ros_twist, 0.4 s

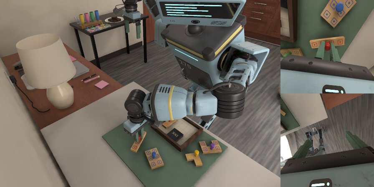R 325 -285 337, 0 0 -100, 0 -100 0, 110. L 595 173 69, 1 0 -100, 98 22 1, 16. Base. Camera 833 611 714, -40 -67 -63, -84 54 -5

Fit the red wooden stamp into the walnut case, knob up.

right_twist: {linear: {x: 0.000, y: 0.000, z: 0.000}, angular: {x: 0.00, y: 0.00, z: 0.00}}
right_gripper: {position: 0.110}
left_twist: {linear: {x: -0.232, y: 0.118, z: 0.023}, angular: {x: 0.00, y: 0.01, z: -0.52}}
left_gripper: {position: 0.000}
cmd_vel: {linear: {x: 0.000, y: 0.000}, angular: {z: 0.000}}
